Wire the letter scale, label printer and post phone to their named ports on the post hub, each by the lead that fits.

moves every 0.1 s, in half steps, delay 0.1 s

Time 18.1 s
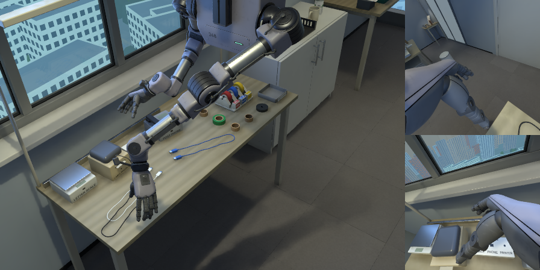C538 R403770647452565442436519574096t515488623i526605624m505606625r484606622l460602603e492702710 L432777507473596494457493590096t515512623i526395624m505394625r484394622l460398603e498678547

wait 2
Rr501490501l500498501
Rr504458494l505476507
Rr505437467l511447495
Rr503451447l512441467
Rr501480456l507465454
Rr500498479l501492468
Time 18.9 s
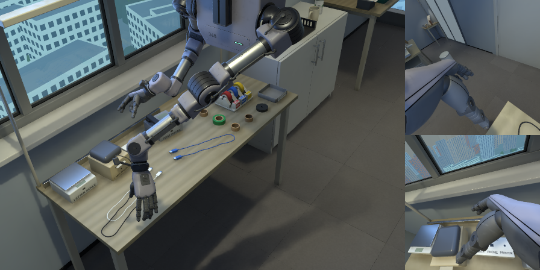C538 R403770647452565442436519574096t515488623i526605624m505606625r489542589l472546596e492702710 L432777507473596494457493590096t515512623i526395624m505394625r484394622l460398603e498678547

Rr500501493l499502486
Rl500501494
hold
Lr501511501l500502501
Lr504542494l505524507
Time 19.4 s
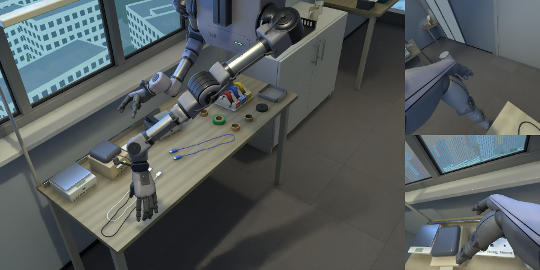C538 R403770647452565442436519574096t515488623i526605624m505606625r489540566l473538560e492702710 L432777507473596494457493590096t515512623i526395624m505394625r484394622l460398603e498678547

Lr505562467l511553495
Lr503548448l512559467
Lr501520459l507535454
Lr500503481l501508468
Lr500501493l499498486
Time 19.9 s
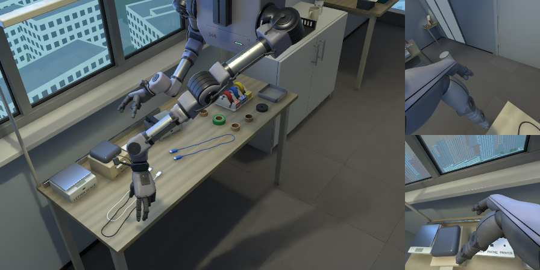C538 R403770647452565442436519574096t515488623i526605624m505606625r489540566l473538560e492702710 L432777507473596494457493590096t515512623i526395624m505394625r489460574l474464575e498678547

Lr500500495l500499494
hold
L498504495497504501500
L495510484494510504500
L495516475489518504500
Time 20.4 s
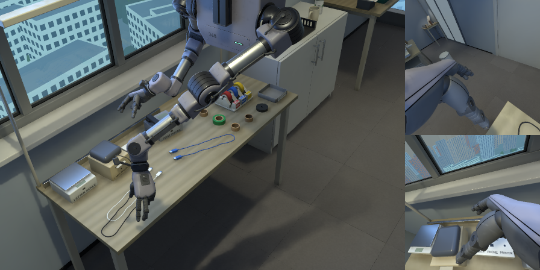C538 R403770647452565442436519574096t515488623i526605624m505606625r489540566l473538560e492702710 L432777506473596494458494590096t515512623i526395624m505394625r489460566l473462560e498679547

L495520466485524504500
L496524460479530505500
L500528455473538504500
L506528452468544502500e548570520
L518528451462548496500e560578528
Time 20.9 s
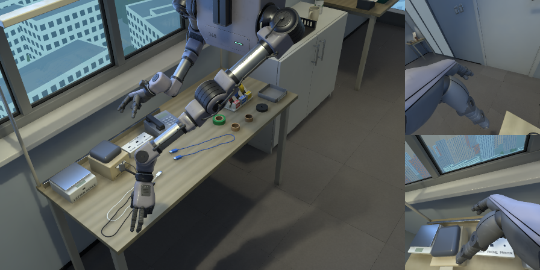C538 R403770647452565442436519574096t515488623i526605624m505606625r489540566l473538560e492702710 L430782497467593486481507598096t515512623i526395624m505394625r489460566l473462560e504690549

L531524455458548495500e567580531
L549520455458542499500e577580534
L576512451464530509500e590578534
L599500445475512523500e600572532
L614488443485502535500e607566531
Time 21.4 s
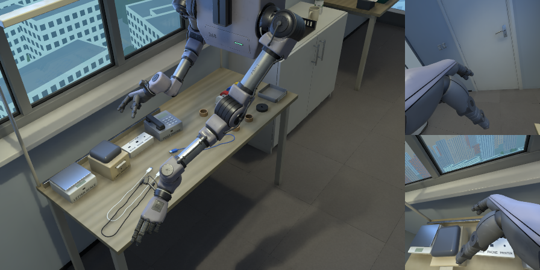C538 R403770647452566442436519574096t515488623i526605624m505606625r489540566l473538560e492702710 L440787483459586469518541590096t515512623i526395624m505394625r489460566l473462560e523710556

L621476451491502540500
L616462469494506539500
L604446485496512536500
L578430501496522530500e599524530
L549416513496532522500e581516525
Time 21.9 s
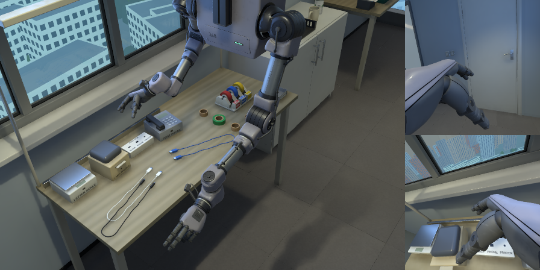C538 R403770647452566442436519574096t515488623i526605624m505606625r489540566l473538560e492702711 L469780473433566466508552585096t515512623i526395624m505394625r489460566l473462560e552724564

L528408525496538513500
L517414533497538505500
L514430534498536499500
L515444532501530494500
L516456526502522492500
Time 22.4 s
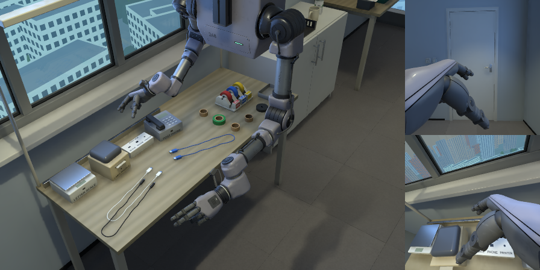C538 R403770647452566442436519574096t515488623i526605624m505606625r489540566l473538560e492702710 L477759480420559488529556578096t515512623i526395624m505394625r489460566l473462560e568726569

L515470523504516491500
L513480515504512493500
L507490508502506496500
L504496502
hold
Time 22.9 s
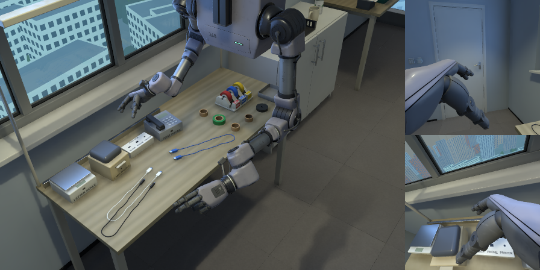C538 R403770647452565442436519574096t515488623i526605624m505606625r489540566l473538560e492702710 L480751486423564500543551574096t515512623i526395624m505394625r489460566l473462560e574726570

L500498500
hold
R499498497t500501500i500499500m500499500 L502500501501500498500t500499500i500501500m500501500
R495484479506490501500t500504501i500496501m500495500 L515496501499506488500t500496501i500504501m500505500
R488466456515476501500t500507501i499493501m500492500 L533488501496512478500t500493501i499507501m500508500
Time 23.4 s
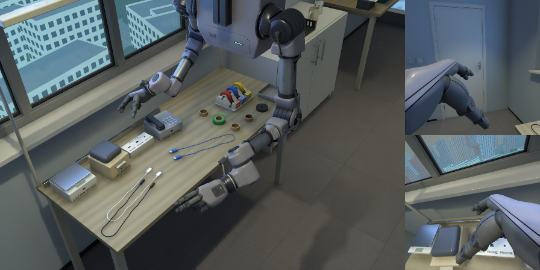C538 R403770647452565442436519574096t515488623i526605625m505606625r489540566l473538560e492703710 L481751486424565500543551574096t515512623i526395625m505394625r489460566l473462560e574726570

R481446430523464503500t500510501i499491501m500490500 L556480499494514463500t500490501i499509501m500510500
R478434415527456504500t500511500i499490500m500490500 L573474501495514453500t500489500i499510500m500510500
R478426406530450508500t500511500i499490500m500489500 L587470501496510445500t500489500i499510500m500511500
R478420402530446513500t500510500i499490500m500489500 L597466502499502439500t500490500i499510500m500511500
R479418403530444515500t500510500i499490500m500489500 L604464503501490440500t500490500i499510500m500511500
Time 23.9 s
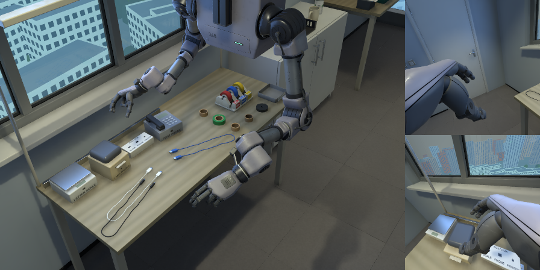C538 R399756629469576443414503551073t515503624i524590626m505591625r489540566l473538560e487707706 L497747487451587505566534566073t515497624i524410626m505409625r489460566l473462560e585724565

R483420409530444517500t500511500i499490500m500490500 L597464502503480445500t500489500i499510500m500510500
R486420412528444521500t500511500i499490500m500490500 L581468503502478456500t500489500i499510500m500510500
R487420415526444524500t500510500i499490500m500489500 L562474502501480467500t500490500i499510500m500511500
R488418416526444529500t500509500i499494500m500495500 L539486502501486480500t500492500i499506500m500505500
R491420420525446530500t500502500i499494500m500495500 L513494500t500498500i500505500m500504500
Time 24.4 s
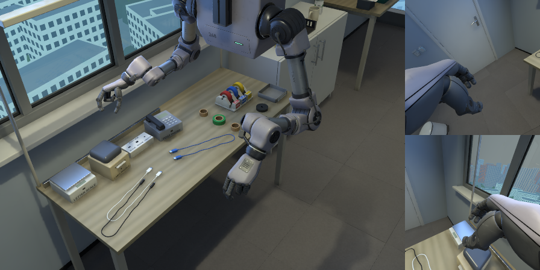C538 R395735605482586452402480501040t515519624i523574626m505574625r489540566l473538560e477716692 L522738487492600502564504577040t515481624i523426626m505426625r489460566l473462560e590722562

R495424426522448531500t500503500m500497500 Lt500497500
R495424426521448535500t500503499i500496499m500497499 Lt500494499i500505499m500505499r500500499l500500499
R496428433520452537500t501514497i499493498m500493498r500500498l500500498 Lt499500500i500500499m500501500r500499500l500501500
R497432438518454536500t500501500i500501500m500499500r500499500l500499500 Lt500501500i500499500
R499446453514464530500m500502501r500500501 Lt500501500
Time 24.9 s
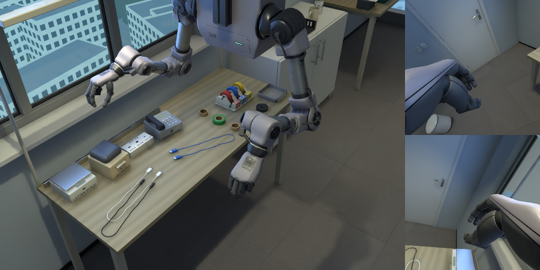C538 R393714585476589460424458451023t515528623i522565625m505567624r489540566l473538559e467723672 L524738487495600502562502579027t515474624i522433625m505432625r489460566l473462559e590722562

R498456463512472526500m500503501r500500501l500500501
R500476478505484516500 Lr500501500l500499500
R500490491502494505500
hold
hold
